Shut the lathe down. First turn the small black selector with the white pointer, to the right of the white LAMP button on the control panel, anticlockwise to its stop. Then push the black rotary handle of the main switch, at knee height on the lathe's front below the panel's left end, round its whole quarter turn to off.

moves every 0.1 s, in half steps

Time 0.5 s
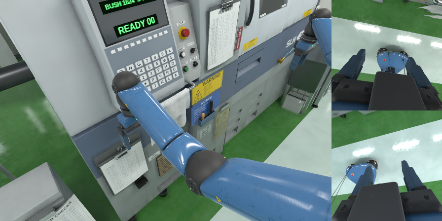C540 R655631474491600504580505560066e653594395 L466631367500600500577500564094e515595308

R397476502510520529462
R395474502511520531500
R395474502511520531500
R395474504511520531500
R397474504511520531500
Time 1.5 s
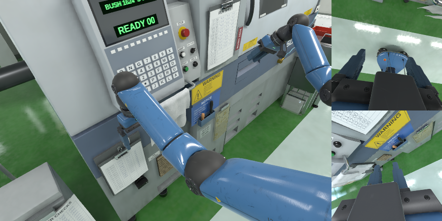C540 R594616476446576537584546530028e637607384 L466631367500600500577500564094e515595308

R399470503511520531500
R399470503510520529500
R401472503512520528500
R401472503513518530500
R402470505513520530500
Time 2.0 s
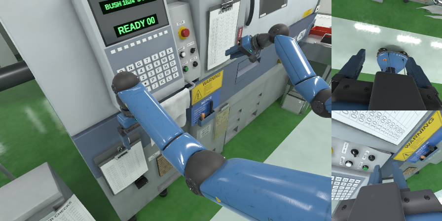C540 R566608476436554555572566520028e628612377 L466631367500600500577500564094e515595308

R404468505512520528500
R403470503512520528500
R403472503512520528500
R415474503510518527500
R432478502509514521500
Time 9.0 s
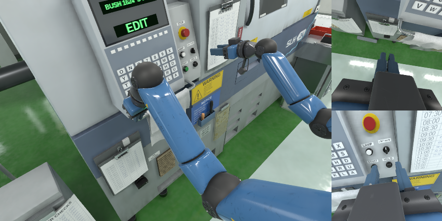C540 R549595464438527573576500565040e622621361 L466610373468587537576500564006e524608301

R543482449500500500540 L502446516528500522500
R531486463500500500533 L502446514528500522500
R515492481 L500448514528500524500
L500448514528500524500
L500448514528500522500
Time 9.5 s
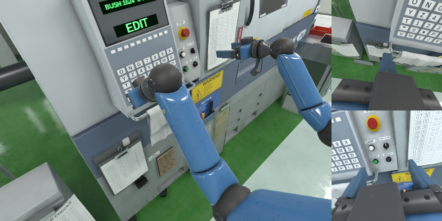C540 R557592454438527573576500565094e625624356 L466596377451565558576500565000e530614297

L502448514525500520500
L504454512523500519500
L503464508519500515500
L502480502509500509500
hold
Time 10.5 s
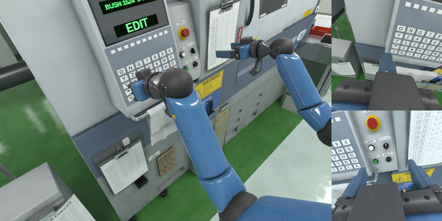C540 R557592454438527573576500565094e625624356 L467584381441542569576500565000e533617295

R502508498e500510500 L500508500e500510500
R500514500e500518502 L500514500e500518502
R500520500e500524502 L500520500e500524502
R500526500e500528500 L500526500e500528500
R500534500e500534500 L500534500e500534500
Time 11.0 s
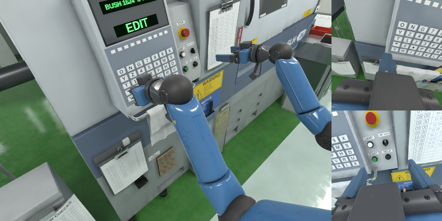C540 R557597454438527573576500565094e626629356 L467589381441542569576500565000e533622295

R500540500e500538500 L500538500e502540500
R500544500e502542498 L502544500e502542498
R500548500e503542495 L502550500e505546495
R500546500e503542495 L500546500e503544495
R500542500e502540498 L500542498e502540498
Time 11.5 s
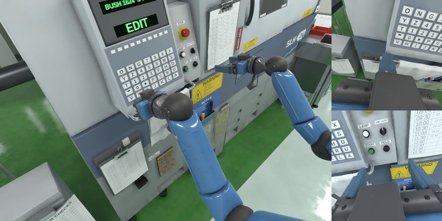C540 R557609454438527573576500565094e626641355 L467601381441542569576500565000e533633294

R500540498e502540500 L500538498e500540500
R502538498e500540500 L500538500e500540500
R502538500e500540500 L500538500e500540500
R500536500e500538502 L500536500e500540500
R500538500e500538500 L500538500e500540500
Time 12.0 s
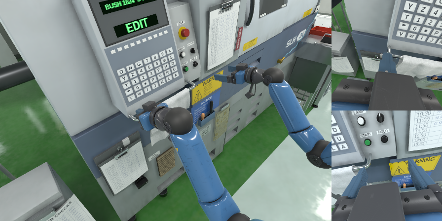C540 R557621454438527573576500565094e626652355 L467612381441542569576500565000e533644294

R500538500e500540500 L500538500e500540500
R500540500e500540500 L500540500e500540500
R500538500e500540500 L502538500e500540500
R500540500e502540500 L502540498e502542498
R500538498e502540500 L500540498e500540500
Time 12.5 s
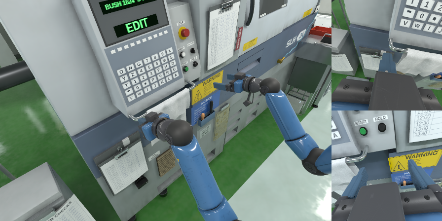C540 R557632454438527573576500565094e626663355 L467624381441542569576500565000e533656294

R502538498e500540500 L500538500e500540500
R502538500e500540500 L500536500e500540502
R500538500e500540502 L500536500e500540502
R500540500e500540500 L500540500e500542500
R500540500e500540500 L500542500e502542500
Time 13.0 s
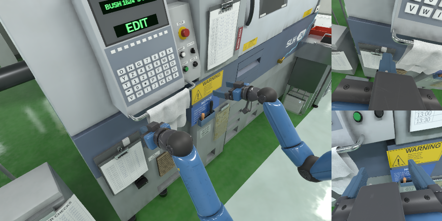C540 R557643454438527573576500565094e626674355 L467635381441542569576500565000e533667294

R500538500e500540500 L500538500e500540500
R500540500e502540500 L500540500e502540500
R500540500e502540500 L500540500e502540498
R500538500e500540500 L502538498e500540500
R500536498e500540502 L502536498e500540500
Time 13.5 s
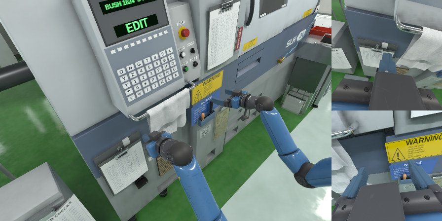C540 R557654454438527573576500565094e626685355 L467646381441542569576500565000e533678294

R500538498e500540500 L500540500e500540500
R500538500e500540500 L500538500e500540500
R502540500e500540500 L500538500e500540500
R502540500e502540500 L500538500e500540500
R500540500e500540500 L500540500e500540500
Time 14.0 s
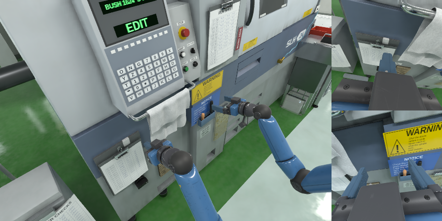C540 R557664454438527573576500565094e626697355 L467656381441542569576500565000e533689294

R500538500e500540500 L500540500e500540500
R500538500e500540500 L500540500e502540500
R500538500e500540500 L500538500e500540500
R500540500e502540500 L500540498e500542500
R500538500e500540500 L500538498e500540500
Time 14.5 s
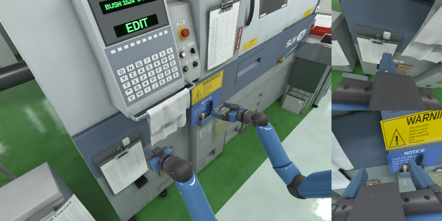C540 R557677454438527573576500565094e626708355 L467668381441542569576500565000e533701294

R500538500e500540500 L502538500e500540500
R500538498e500540500 L502538500e500540500
R500538498e500540500 L500538500e500540500
R500536500e500538502 L500534500e498538502
R502530500e499538504 L500530500e497536505
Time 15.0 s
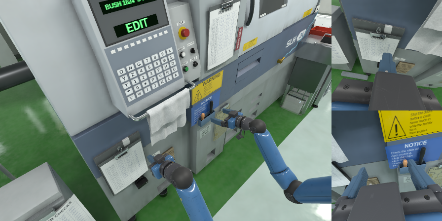C540 R557686454438527573576500565094e626719355 L467678381441542569576500565000e533712294

R502524500e499532504 L500524500e497530505
R500516500e498520502 L500516500e498520502
R500510500e500510500 L500510500e500512500
hold
hold
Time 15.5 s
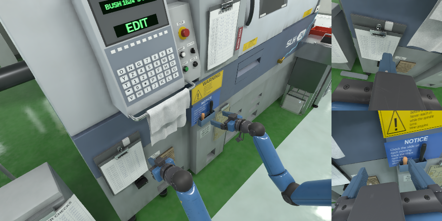C540 R557692454438527573576500565094e625724356 L467683381441542569576500565000e533716295

hold
hold
hold
R500506500e500506500 L500506498e500508500
R500512500e500514500 L500512498e500514500
R500518500e500520500 L500518500e500520500
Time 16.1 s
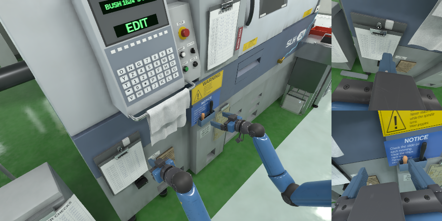C540 R557693454438527573576500565094e625725356 L467685380441542569576500565000e533718295

R500522500e500524500 L500524500e500524500
R500530500e500532500 L502530500e502532500
R500536500e500538500 L502536500e500538500
R500542500e502542500 L500540500e500542500
R500546500e502542498 L500546500e502544498
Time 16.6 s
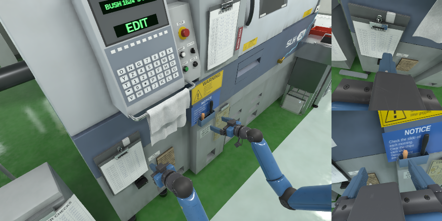C540 R557704454438527573576500565094e625735356 L467695381441542569576500565000e533727295

R500552500e503544493 L500552500e505546493
R500548498e503542495 L500548500e503544495
R500540498e502540498 L500540500e500540500
R502536500e500540500 L500536500e500540500
R502538500e500540502 L500538500e500540500
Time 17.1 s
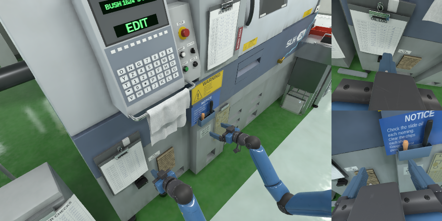C540 R557716454438527573576500565094e626746355 L467708381441542569576500565000e533739294

R500540500e500540500 L500540500e500542500
R500540500e500540500 L500540500e500542500
R500542500e500542500 L500542498e502542498
R500540500e500540500 L500540498e500540500
R500536500e500538500 L500536500e500538502
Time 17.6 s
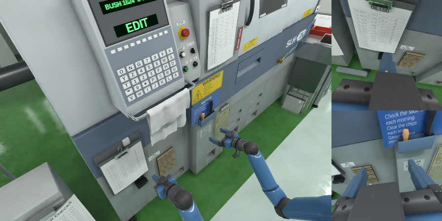C540 R557728454438527573576500565094e626758355 L467719380441542569576500565000e533750294

R500538500e500540500 L500538500e502540500
R500540500e500540500 L502540500e502540500
R500538498e500540500 L500538500e500540500
R500536498e500540500 L500536500e500540500
R500542500e502540500 L500540500e502542500
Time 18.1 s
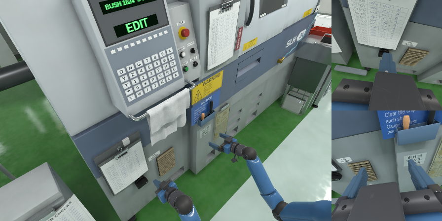C540 R557739454438527573576500565094e626769355 L467730381441542569576500565000e533761294

R500542500e502540500 L500542500e502542498
R502538500e502540500 L500540500e500540500
R502536500e500540500 L500538500e500540500
R500538500e500540502 L500536500e500540500
R500542500e500540500 L500540500e502542500
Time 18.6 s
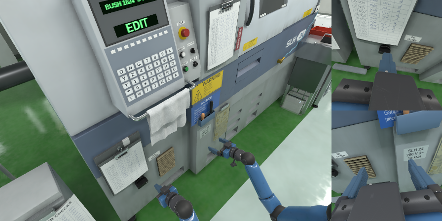C540 R557750454438527573576500565094e626780355 L467742381441542569576500565000e533773294

R500540500e500540500 L500540500e502540500
R500538500e500540500 L500538500e500540500
R500538500e500540500 L502538500e500540500
R500538500e500540500 L502538498e500540500
R500540500e500540500 L500540498e500540500
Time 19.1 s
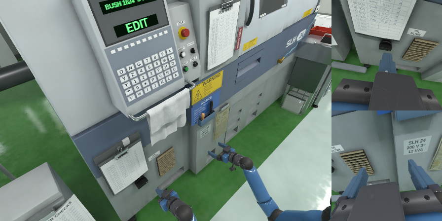C540 R557761454438527573576500565094e626791355 L467753380441542569576500565000e533784294

R500540500e500540500 L498540500e500540500
R500540500e500540500 L500540500e500540500
R500538500e500540500 L500538500e500540500
R500538500e500540500 L500538500e500540500
R500538498e500540500 L500540500e500540500
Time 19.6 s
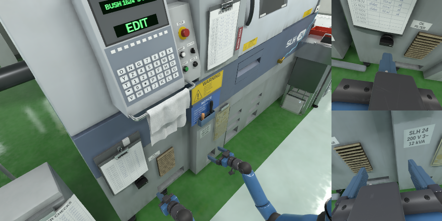C540 R557773454438527573576500565094e626802355 L467764381441542569576500565000e533795294

R500538500e500540500 L500540500e502540500
R500538500e500540500 L500538500e500540500
R500538500e500540500 L502538500e500540500
R500540500e502540500 L502538500e500540500
R500538500e502540500 L500538500e500540500
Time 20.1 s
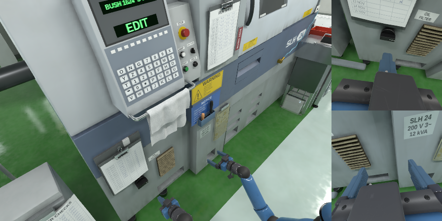C540 R557784454438527573576500565094e626814355 L467775381441542569576500565000e533806294

R502536500e500540500 L500536500e500538500
R502532500e498538502 L500532500e498536502
R500526500e497536505 L500526500e497534505
R500520500e499526504 L500520500e499526504
R500512500e500516502 L500512500e500514500
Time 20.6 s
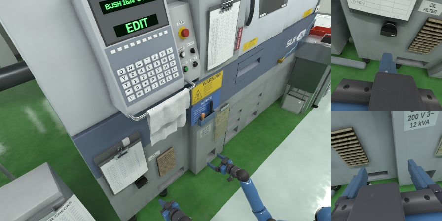C540 R557791454438527573576500565094e625823356 L467783381441542569576500565000e533816295

R500506500e500506500 L500506498e500506500
hold
hold
hold
L482506517
L461512536
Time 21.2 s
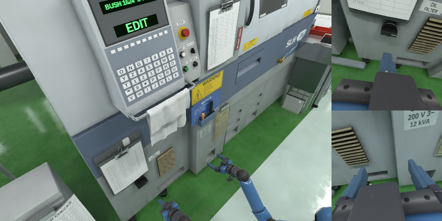C540 R557792454438527573576500565094e625824356 L465784382441542569576500565000e532816296

R500500500 L443518553
L433522563
L429524563
L427522564
L427522566502500500500
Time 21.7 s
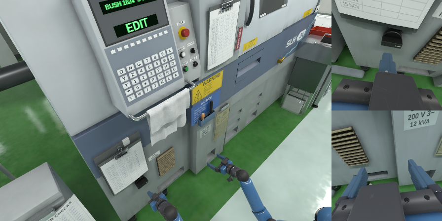C540 R557792454438527573576500565094e625824356 L447790399441543569576500565000e523805304

L429522565
L432520561
L439518554
L452516544
L465512534
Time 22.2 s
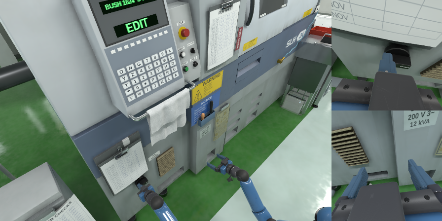C540 R557792454438527573576500565094e625824356 L429796414441542569576500565000e513787313

L475512522
L482516513
L489522506
L496526501
L500526498
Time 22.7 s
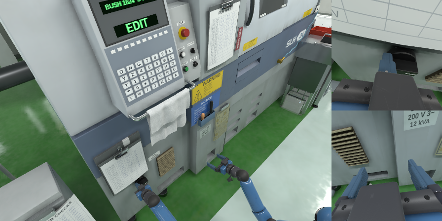C540 R557792454438527573576500565094e625824356 L425800418441542569576500565000e510779315

L500530500500498500500
L504542501
L509552507
L516554512
R500500500 L523526517
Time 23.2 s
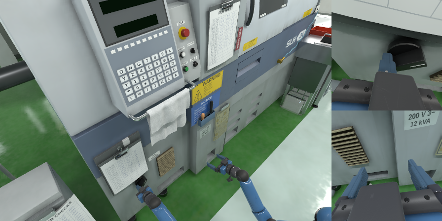C540 R557792454438527573576500565094e625824356 L425809418440541568575500566000e511779316

R502498500 L523512519
L523506519
hold
hold
R500498498 L504494501
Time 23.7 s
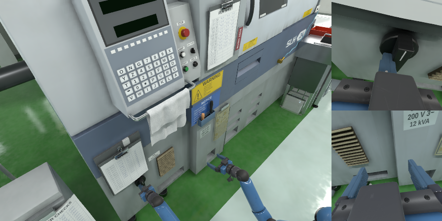C540 R557792454438527573576500565094e625824356 L428811421440542568575500566000e512778318

hold
hold
R500498500 L505490491
L509484476
L518478461
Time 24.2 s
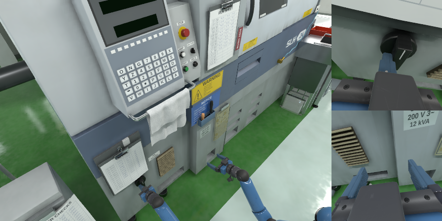C540 R557792454438527573576500565094e626824356 L429809419441542569576500566000e513784315

L529474453500502500540
R500500500 L539470448500500500540
L544468445500500500540
L546466444500500500540
L546466444500500500540
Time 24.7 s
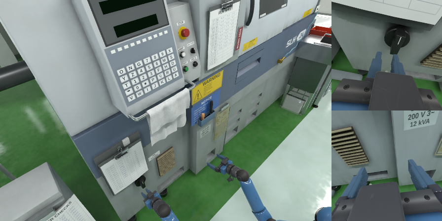C540 R557792454438527573576500565094e625824356 L440801404441542569576500565032e521804304

L541470453500500500540
R500498498 L531476465500500500540
L517486479500500500533
L505496491
hold
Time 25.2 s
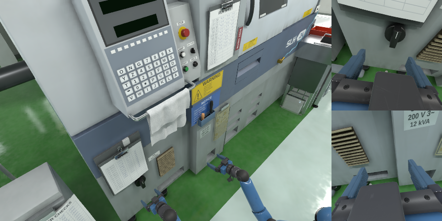C540 R557792454438527573576500565094e625824356 L448796395441542569576500565094e525810300

hold
L500498500
hold
hold
hold
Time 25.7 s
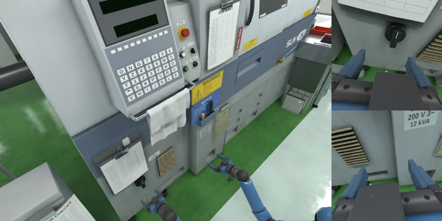C540 R557792454438527573576500565094e625824356 L447796395441542569576500565094e525810300

hold
hold
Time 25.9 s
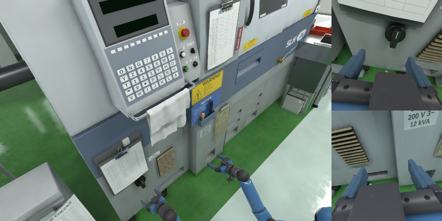C540 R557792454438527573576500565094e625824356 L447796395441542569576500565094e525810300

hold
hold
hold
hold
hold
R500500500
done
